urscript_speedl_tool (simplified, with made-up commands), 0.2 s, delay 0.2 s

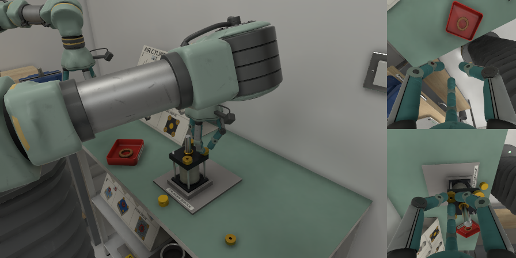R 18 419 634, 0 100 0, -99 0 -15, 17, tips 0 -17 147, 14 8 147, -15 8 147. L -347 347 823, 0 100 -1, 70 0 -71, 34, tips 0 25 146, 21 -13 147, -22 -13 147. Base. Camera 566, -1 50 86, 100 3 0

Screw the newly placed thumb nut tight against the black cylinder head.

right: speedl(in_tool([-0.003, 0.004, 0.023, 0.01, 0.00, 0.91]), a=5)
right: rq_move(225)
right: set_thumb([0.000, 0.000, 0.000])
right: set_index([0.000, 0.000, 0.000])
right: set_middle([0.000, 0.000, 0.000])
left: speedl(in_tool([0.000, 0.000, 0.000, 0.00, 0.00, 0.00]), a=5)
left: rq_move(194)
left: set_thumb([0.000, 0.000, 0.000])
left: set_index([0.000, 0.000, 0.000])
left: set_middle([0.000, 0.000, 0.000])
set_base([0.000, 0.000, 0.00])
